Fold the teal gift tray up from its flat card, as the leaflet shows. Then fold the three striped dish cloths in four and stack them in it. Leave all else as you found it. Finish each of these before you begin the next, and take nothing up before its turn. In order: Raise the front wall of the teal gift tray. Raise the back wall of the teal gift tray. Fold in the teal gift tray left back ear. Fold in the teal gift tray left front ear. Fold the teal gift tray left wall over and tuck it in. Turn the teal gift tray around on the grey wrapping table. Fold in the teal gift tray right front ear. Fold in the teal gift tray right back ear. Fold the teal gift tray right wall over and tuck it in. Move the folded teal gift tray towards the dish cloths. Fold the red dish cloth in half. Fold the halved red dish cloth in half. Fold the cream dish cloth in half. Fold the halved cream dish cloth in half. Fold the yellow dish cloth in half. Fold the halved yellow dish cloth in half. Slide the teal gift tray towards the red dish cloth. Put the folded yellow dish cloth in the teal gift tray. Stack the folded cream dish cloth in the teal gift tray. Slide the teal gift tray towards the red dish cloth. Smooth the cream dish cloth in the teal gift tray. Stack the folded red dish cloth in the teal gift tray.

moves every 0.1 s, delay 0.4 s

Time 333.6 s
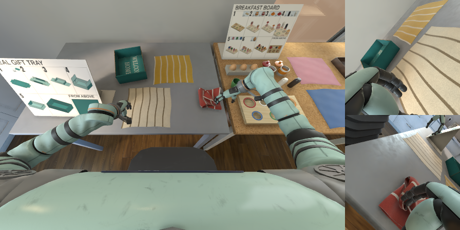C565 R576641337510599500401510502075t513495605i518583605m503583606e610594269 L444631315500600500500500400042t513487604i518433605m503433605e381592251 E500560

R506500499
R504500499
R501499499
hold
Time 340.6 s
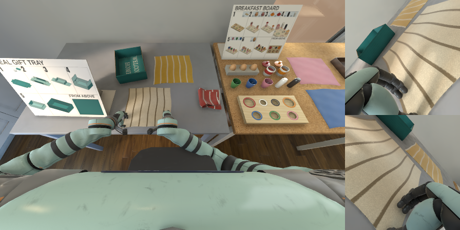C564 R492648311500600502500498600036t512515604i518564606m504563605e556622251 L435648311500600502500502400035t512484604i518437605m503436605e378591240 E500560

R501501503t502520491i500486495m500491498 Lt502482492m500509498
R501501502t502514494m500494499 L501501501t502488495i500511497m500505500
R501501501t502512495i500489497m500496500 L500502501
R501502501t502514494i499487496m500495500 L500503502t502487494i500512496m500503500
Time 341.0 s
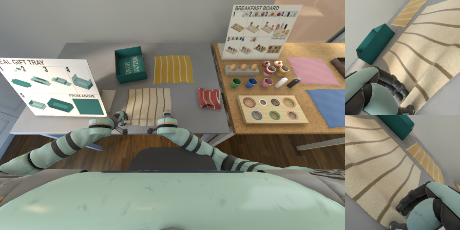C564 R493649312500600502500498600011t514531601i517551603m504556603e556622252 L435649311500600502500502400008t513467601i517449603m503444603e378591240 E500560

R501503502 Lt502486494i500512496m500504499
R501503503t502516493i499485495m500494499 L500504503t502484493i500513495m500504499
R501504503 Lt503482491i500515494m500505499
R501504504t502518491i500484493m500494497 L500504503t503481491i499515494
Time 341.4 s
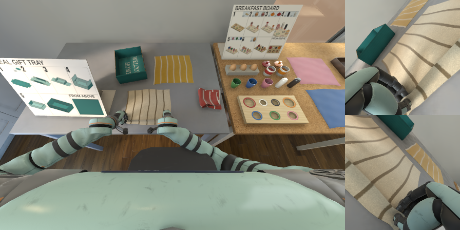C564 R493649313500600503500497600000t514538600i518548603m504549602e556622252 L435649312501600502500502400000t514462600i517452602m504452602e379591240 E500560

R501504504t503521489i500483492m501493497 L501504504t502480490i499516494m500505499
R502504504t503522489i500482492 L500504504i499517493m500505498
R502504504 L499504503t505479489
L499504503t505478488i502517492m501506497
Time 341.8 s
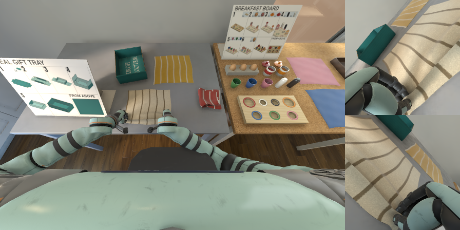C564 R492649314500600503500497600000t514537601i517547604m503546603e556621253 L435649313500600503500503400000t514462600i518453603m504454602e379591241 E500560

Rt503522488i498482491m500492496
R501503502 Lt503477488
Ri497482491 Lm500505498
Rt503522488 Li499517492
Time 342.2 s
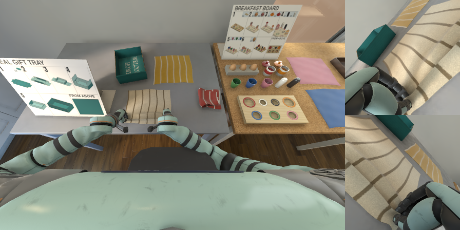C564 R492649315500600503500497600000t514537601i518547604m504546604e556621254 L435649314500600503500503400000t514463601i518454603m503455603e379592242 E500560

hold
Li499518492
Rt503523488 Lt503477487m500506497
hold
Ri498481491
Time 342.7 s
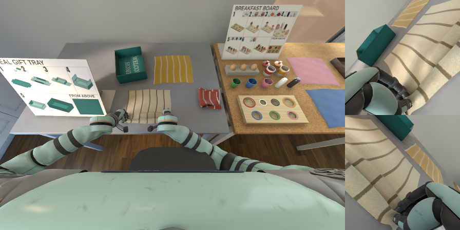C564 R492649315500600503500497600000t514538601i518547604m504546604e556621254 L435649314501600503500503400000t514463602i518454604m504456603e379592242 E500560

R501500502 L500501502t503476487i499518491
R501496503t503523487m500491496 L500497502499500501500
R501492503499501500500i498480490 L500493502499500501500i499519491m500506497
R501490502 L500490501
R502489500499500499500t504524487i498479490 L501488500499500500500m500507497
R502489500 L501488499t504475486i499520490
R501490501499500500500m501492496 L501489500499500501500
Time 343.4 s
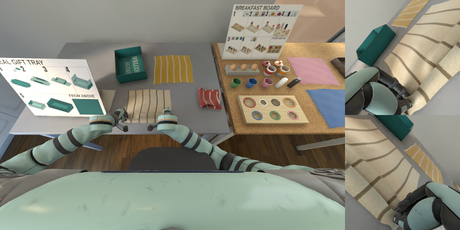C565 R493647315500600502500498600000t513538602i518547605m503545604e556621253 L435648314500600502500502400000t513463602i517454604m504456603e379591242 E500560

R501490502t503525485i497479489m501491495 L501490502
R501489505e499497510 L501489505i499521490m501507496
R501488508e502496517 L501487508
R501488510e500496516 L500487510t504474485
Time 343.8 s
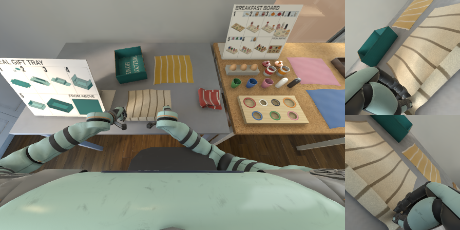C565 R493643315501600501501499600000t514538602i519547605m503544604e553621253 L435644314500600500500500400000t513463602i517454605m503457603e378590243 E500560

R501488510e499495515 L500488510i499521489m501507496
R501487510e500494517 L501488510
R501488510e499494515 L501488510
R501491512e497495512 L501490512
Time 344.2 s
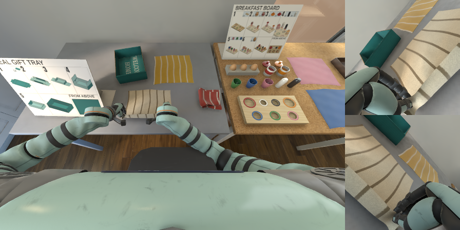C565 R493638319501600500501500600000t514538602i519547605m504544604e552619258 L435638318499600500500500400000t513463603i517454605m503457603e378588247 E500560

R500492514e497495512 L500492514
R501494515e498494513 L500494515
R501494515 L501494515
R501494515 L501493515
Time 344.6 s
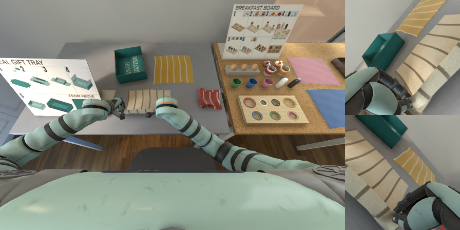C565 R493634323501600500501500600000t514538602i519547605m504544604e552618263 L435634322499600500500500400000t513463603i517454605m502457603e378587250 E500560

R501494515 L501494515
R501497514 L501497514
R501501514 L500501514
R501502514 L500502514
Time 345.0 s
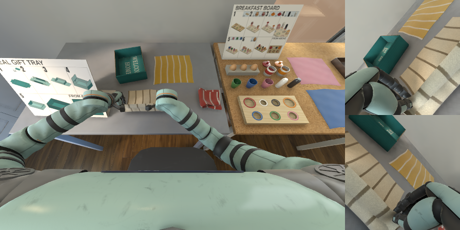C565 R493632331501600500501500600000t514538602i519547605m504544604e551615269 L435632330499600500500500400000t513463603i517454605m502457603e379586257 E500560

R501502514 L501501514
R501502514 L501502514
R501503513 L500502514
R501505511e503494511 L501504511
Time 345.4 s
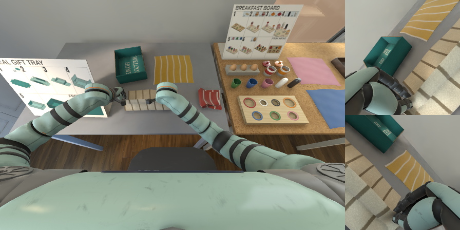C565 R492632338501600500501500600000t514538602i519547605m504544604e550612274 L435632337499600499500499400000t513463603i517454605m502457603e382587261 E500560

R501506510e504494510 L501507509
R500507509e502495508 L500508509
R501507509 L501507509
R501508508 L501507509
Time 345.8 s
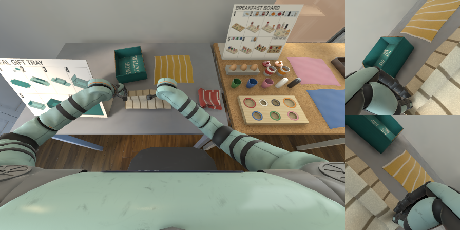C565 R492634344501600500501500600000t514538602i519547605m504544604e551610277 L435634342499600499500499400000t513463603i517454605m502458603e384588264 E500560

R501508508 L501507509
R501510506 L501510506
R501512504 L501513503
R501513503 L500513502
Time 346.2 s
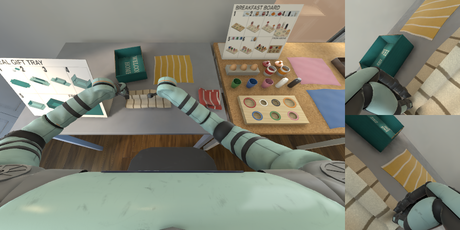C565 R492638348501600500501500600000t514538602i519547605m504544604e552608281 L435638347499600499500499400000t513463603i518454605m502458603e386590267 E500560

R501512502 L501512502
R501507501 L501507502
Lm502507497
hold
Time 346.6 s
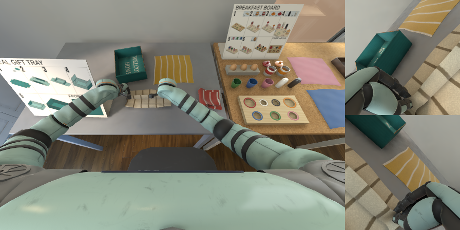C565 R492643351501600500501500600000t514538602i519547605m504544604e552607282 L435644350499600499500499400000t513463603i517454605m502458603e389592268 E500560

hold
Lt504473485
hold
L501498499m500507496
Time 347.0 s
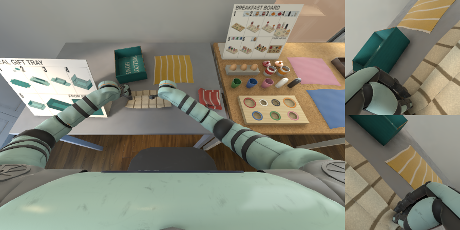C565 R492646352501600500501500600000t514538602i519547605m504544604e552606283 L435647351499600500500500400000t513463603i518454605m503458603e390593268 E500560

Li498522489
Lt504473484
hold
Lm502508496
Rt503524486 Lm502507496
Rt501512495i498491496m499501500 L501497499t501486494i499509496m500497500
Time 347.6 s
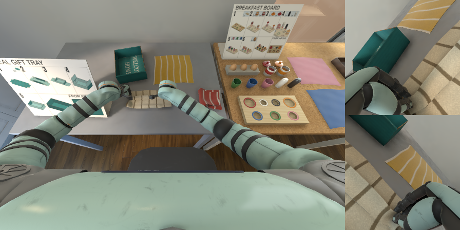C565 R492646352501600500501500600000t514538602i519547605m504544604e552606283 L435647351499600500500500400000t514463603i518454605m503458604e390594268 E500560

R501498499t499483503i499515501m499520502 Lt499515503i499485502m498480503
Rt499463503i499532501m499532502 L501497500t499536502i499469501m499464502
R501497500t500458501i499533499m500528501 Lt499541501i499469500m500468501
Rt500472499i500522498m500519499 L501497499t500529499i499477498
R501497499t500489498i500508498m500509498 L501497499t500512498i500490498m500492498
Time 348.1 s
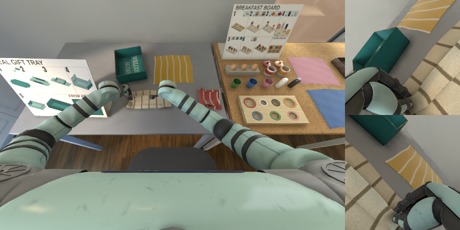C565 R492646352501600500501500600000t514537602i518548605m504546604e552606283 L435646351499600500500500400000t514463603i519453606m504455604e390593268 E500560

Rm500505499 L500497499i500497499m500497499
R501497499 L500497499
L501497499
R500497500 L501497500
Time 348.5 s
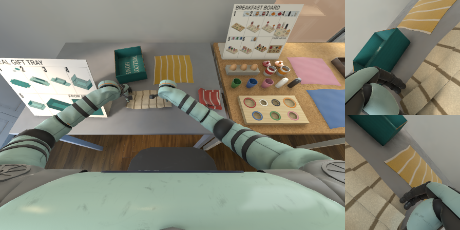C565 R492646352501600500501500600065t513501605i518579605m503576606e552606283 L435646351499600500500500400064t513499605i518423606m504422606e390593268 E500560

L501497500
R501497499 L501497499
R501497499 L501497499
L501497499
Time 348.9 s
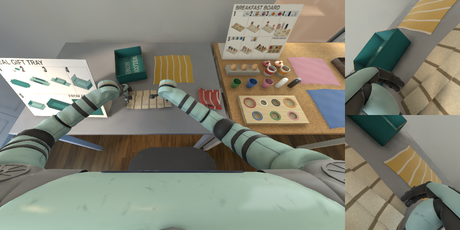C565 R492645352501600500501500600070t513498604i518581605m503581605e552606283 L435645351499600500500500400069t513502604i518420605m504419605e390593269 E500560

hold
hold
hold
R501494503503500500500 L502494504503500500500
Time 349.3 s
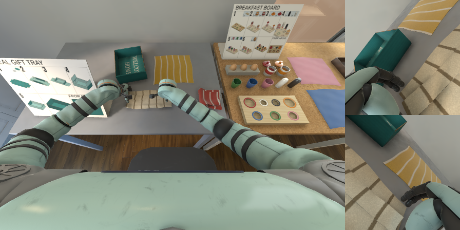C565 R492645352501600500501500600070t513498604i518581605m503581605e552606283 L435645351499600500500500400070t513502604i518420605m504419605e390593269 E500560

R501490507506500501500 L502490507506500500500
R501489509506500501500 L502490508507501499500
R501489508506500500500t500504500i500495500m500497500 L502489508506501499500t500496500i500503500m500503500
R504484504503498500500t500506500i500494500m500495500e507495506 L503484504t500494500i500505500m500505500
R506477501500495500500m500495500e510495508 L505478501500500500500m500505500
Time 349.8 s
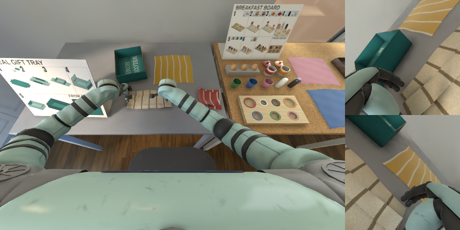C565 R492643354501600503501497600070t513498604i518581605m503581605e552606284 L435643352499600503500503400070t513502604i518420605m504419605e390593269 E500560

R506474500498494500500t500505500i500496500m500498500e512492510 L506475500t500495500m500502500
R508476499498494500500t500512500i500491500m500496500e515489514 L505476498498500501500t500486500i500508500m500504500
R509485497498490500500t499505500i500495500m500495500e522488513 L504483490t500495500i500505500m500505500
R511494496498486500500m500495500e525491509 L503491482498500500500i500504500m500505500
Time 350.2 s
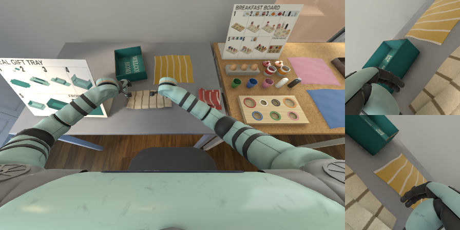C565 R493639357500600509499491600064t513501604i518577605m503578605e554605285 L436639355500600509499509400064t513499604i518422605m504422605e390592269 E500560

R512497495499485500500t500504500i500497500m500499500 L502495478t500497500i500503500m500502500
R512497495499485500500t500499500i500500501m500498500 L502497477499500500500t500501500i500501500m500502500
R512497496499484499500 L502496478499500500500e492496491
R512498496499484499500i500501500 L502496478498500500500
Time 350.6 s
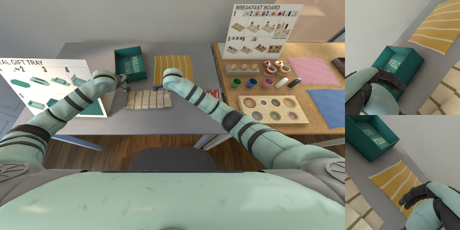C565 R496630356499600506485494599048t513510604i518569605m503573605e564600290 L438630353500600507499507400048t513489604i518429605m504428605e387589270 E500560

R512498496498485500500 L502496479
R512498496498485500500 L502496479499500500500
R512497495499485500500 L502496478498500500500
R512497495499485500500 L502496478
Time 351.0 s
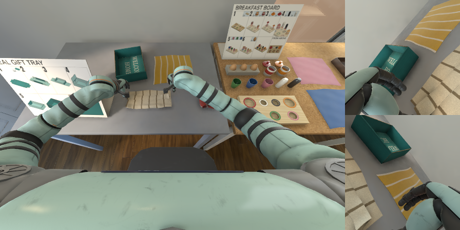C565 R501629355499600505461495592047t513510604i518569606m503570605e574598291 L438629343500600505499505400047t513490604i517431605m504430605e384588265 E500560

R512498495499484500500 L502496478
R512498496499484499500 L502496478499500500500
R511497496499485499500 L501497478498500500500
R511498495498485500500 L501497478498500500500
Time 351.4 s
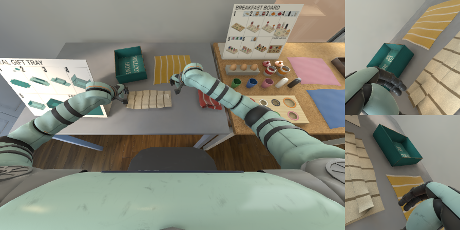C565 R506629353499600503444497583048t513509604i518569605m503570605e580595291 L438628335500600503499503400047t513490604i517431605m504430605e382587261 E500560

R512498495498485500500 L502496478
R511498496499486500500 L502496480499500500500
R507498497500491500500 L501497488
L501498495499500500500
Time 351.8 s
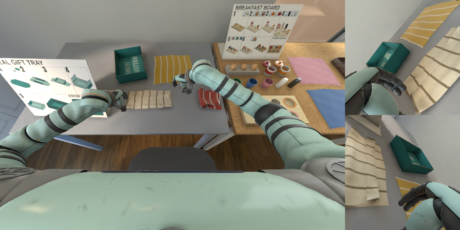C565 R511628351500600501423499564048t513509604i518569605m503570605e588591292 L439626324500600502499502400047t513490604i517431605m504430605e378586255 E500560

hold
hold
R496500499501506500500t500498500i500502500m500501500 L499501506501500500500t500502500i500498500m500499500
R492502499502513501500 L497503513503500500500
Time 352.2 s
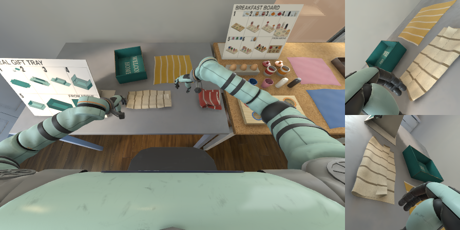C565 R514628350500600500414499551048t513509604i518569605m503570605e591589292 L439626318500600501499501400047t513490604i517431605m504430605e377585252 E500560

R490503498503515502500 L497503515504500500500
R490503498504515502500 L497503514504500500500
R490502499504515502500 L497504514504500500500
R490502499504515502500 L497504514504500500500
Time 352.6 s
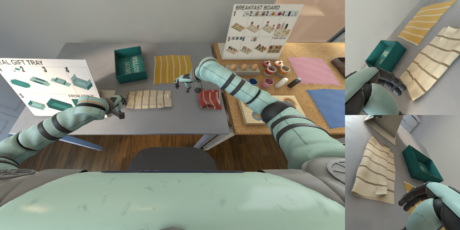C565 R514628350500600501416499554048t513509604i518569605m503570605e590589292 L439626319500600501499501400048t513491604i517430605m504430605e377586252 E500560

R490502499504515502500 L497503515505500500500
R491502498504515502500 L497503515505500501500
R491502498504515502500 L497503514504499501500
R490502499504515502500 L498503514504499500500
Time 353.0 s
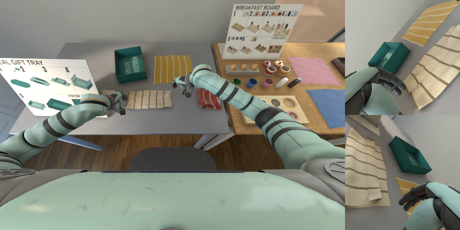C565 R509630350497600506431494572051t513508604i518571605m503571605e587595289 L438628326500600506499506400050t513492604i518429605m504429605e379587253 E500560

R490502499504514501500 L498503514504500500500
R490502499503514501500 L497503514504500500500
R490502499503515502500 L497503514504500500500
R491502498504515502500 L497503514504500500500e503501506
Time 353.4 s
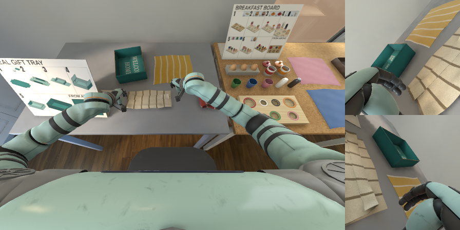C565 R505632350496599512449488585051t513508604i518571605m503571605e580602285 L436630333500599512500512401050t513492604i518429605m504429605e380589255 E500560

R490502498504515502500 L498503515504500500500e503501506
R490503499504515502500 L498503515504500500500e504503505
R490503499504515501500 L497503514504500500500e504504505
R491503498503514501500 L497503513504500500500e504504504
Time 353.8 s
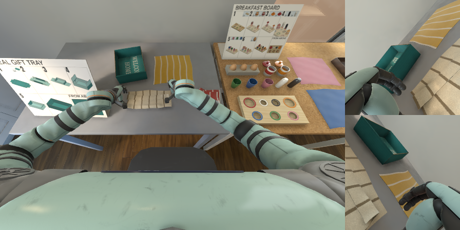C565 R500633350497598517470483594051t513508604i518571605m503571605e570607281 L435633340500598518500518402050t513492604i518429605m504429605e382591256 E500560

R495507499502508501500 L499507509503500500500e505505502
R499511501 L501511503e506506501
R501513501 L502513500
R501513501 L501513501
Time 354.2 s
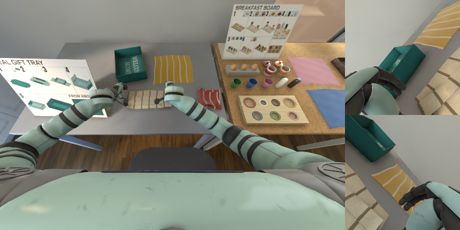C565 R495635350499597524496476597051t513508604i518571605m503571605e557611276 L433635348500597524500524403050t513492604i518429605m504429605e384592259 E500560

R501513501 L501513501
R501512501e502498503 L500512501
R501507500e502498503 L501506500
L501501499
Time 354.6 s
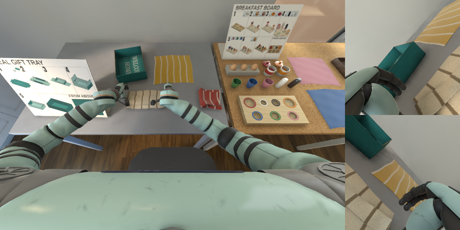C565 R494640351500597525500475597051t513508604i518571605m503571605e556612276 L433640350500597525500525403050t513492604i518429605m504429605e386594259 E500560

hold
hold
R501499502 L501498502
R501499505501501500500 L501497506
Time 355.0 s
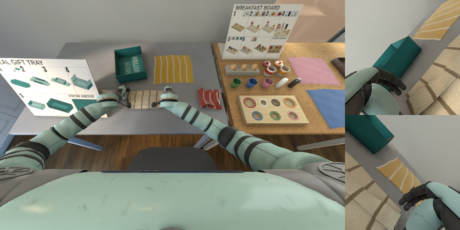C565 R494645352500597525500475597051t513508604i518571605m503571605e557611277 L433645351500597526500526403050t513492604i518429605m504429605e388596259 E500560

R501498507 L502497507
R501498507 L502498506501500501500
R500497506 L501497505
R500496504 L501495505
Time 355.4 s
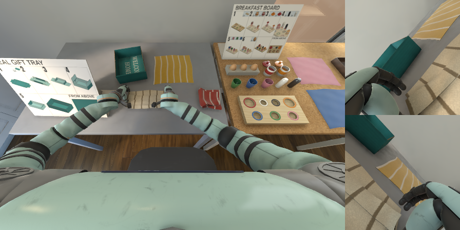C565 R494645352500597525500475597051t513508604i518571605m503571605e557611277 L433645351500597526500526403050t513492604i518429605m504429605e388596259 E500560

R501495504 L501494505
R501494505 L501495505
R501494505 L501494505
R501493505 L501493505
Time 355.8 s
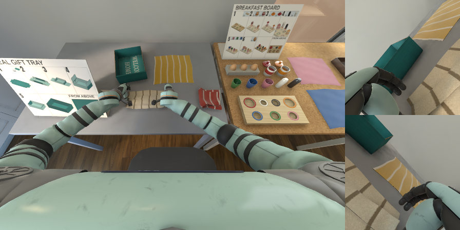C565 R494645355500597526501474597051t513508604i518571605m503571605e556610279 L433645354499597526499526403050t513492604i518429605m504429605e389596261 E500560

R501492505 L500492505500500500500
R501493505 L501492505
R501494505 L501494505
R501495506 L501495506
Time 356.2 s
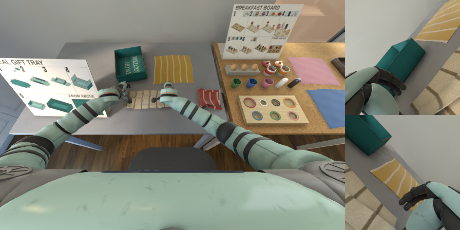C565 R494644358500597526501474597051t513508604i518571605m503571605e555608281 L433643357500597526500526403050t513492604i518429605m504429605e389596264 E500560

R501495506 L501495506
R501496506 L501496506
R501498506 L501497506
R501499505 L501498505
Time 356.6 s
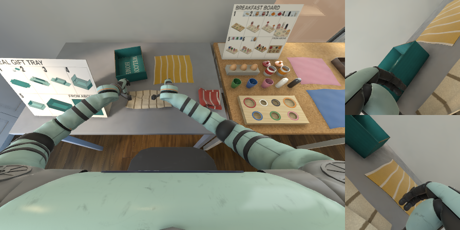C565 R494641361500597526501474597051t513508604i518571605m503571605e554607282 L433641360500597526500526403050t513492604i518429605m504429605e390594266 E500560

R501499505 L501500505
R501500505 L500500505
hold
L501498500
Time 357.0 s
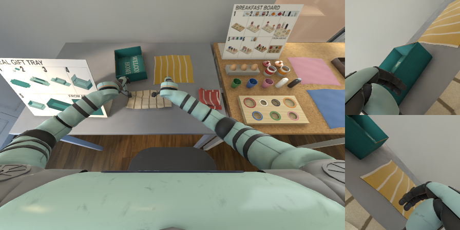C565 R494640364500597526501474597051t513508604i518571605m503571605e554605284 L433640363500597526499526403050t513492604i518429605m504429605e391594268 E500560

hold
hold
R505493495499495500500e513499503 L505499498
R510487490497490500500 L510501498
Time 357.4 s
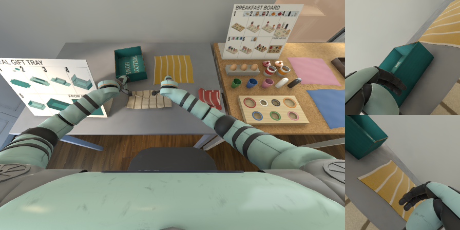C565 R494641366500597526501474597051t513508604i518571605m503571605e553604285 L433641365500597526500526403050t513492604i518429605m504429605e392594270 E500560

R513485489496489500500 L512501498
R513485489496488500500 L511500497e505502503
R512485488496488500500 L511501497e505502503
R511486487496488500500t500498500i500502500m500502500 L511501497
R512489487497486499500 L512501498
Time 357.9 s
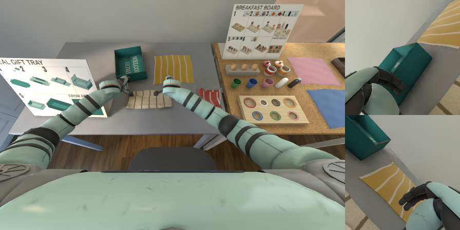C565 R496638363498597523492477597051t513508604i518571605m503571605e561605286 L436641365500597526499526403050t513492604i518429605m504429605e394595270 E500560

R513491488498485499500i500501500 L513500499
R514492488497484499500 L514499499
R514493487497484499500 L514498499
R514493487498484499500 L515499499
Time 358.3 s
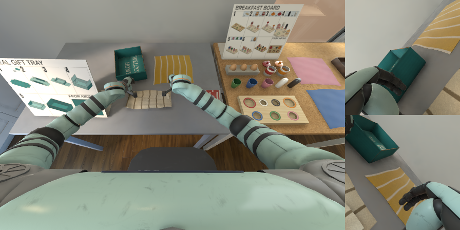C565 R501632358495598517474482595052t512507604i518572605m503572605e572603286 L440642364500597526500526403050t513492604i518429605m504429605e396597271 E500560

R513493487498484499500 L514499499
R513492487497484499500 L514499499
R513492487497484499500 L514499499
R513493487498484499500 L513499499
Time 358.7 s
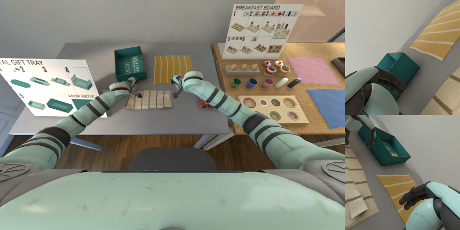C565 R506630353494599513454485588054t512506604i518573605m503573605e580601286 L445643364500597526499526403050t513492604i518429605m504429605e398599272 E500560

R512493488498484499500 L513499499
R509495491498484499500 L513498499
R506497493499485499500 L512498499
R504498494499485499500 L511499499e507501505
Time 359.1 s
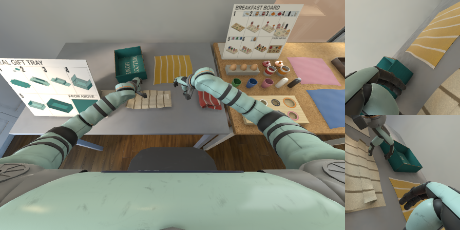C565 R511627348493599509434489574054t512506604i518573605m503573605e591595286 L451643364500597526500526403050t513492604i518429605m504429605e403601273 E500560

R503499495499485499500 L511499499e506500505
R504498495499485499500 L511498499
R504498494499485499500 L511498499
R504499495499485499500 L512498499
